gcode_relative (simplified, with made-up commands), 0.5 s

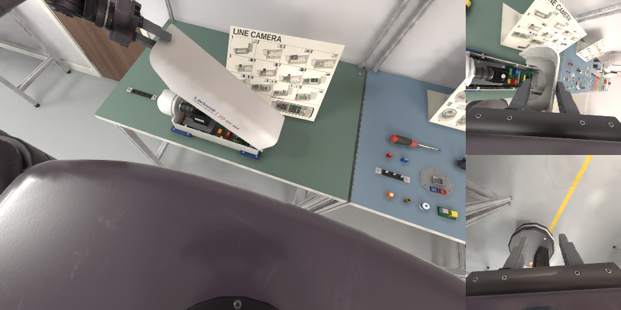R 109 -539 1054, 0 0 -100, -87 -50 0, 50. L 519 374 1230, 39 -67 -62, 7 -66 75, 41. Base. Head 20 66. Camera 108 20 1608, 38 14 -91, 34 -94 0

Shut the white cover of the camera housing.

T1 G91 G1 X0.1 Y0.3 Z0.2
T2 G91 G1 X1.4 Y69.9 Z-101.4 A-4.5 B4.5 C1.8 S40.8
